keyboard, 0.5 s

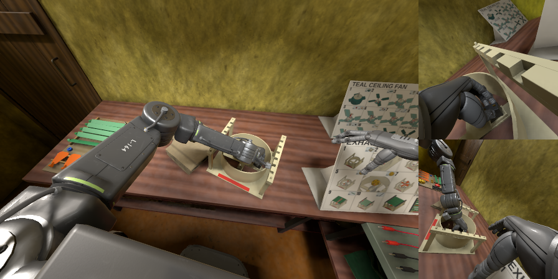R 387 334 233, -25 95 17, -45 -27 85, 81, tips 13 -10 103, 18 89 104, 3 90 105, -11 90 102, -24 88 86. L 226 570 359, 23 97 -9, -55 5 -83, 8, tips 9 -28 103, 20 -47 105, 6 -50 105, -9 -36 47, -18 -35 43. Base. Head 14 49. Camera 1417, 0 75 66, 100 0 0

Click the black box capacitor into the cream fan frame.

L> a3 r7 s5 i4 q15 l9 x8
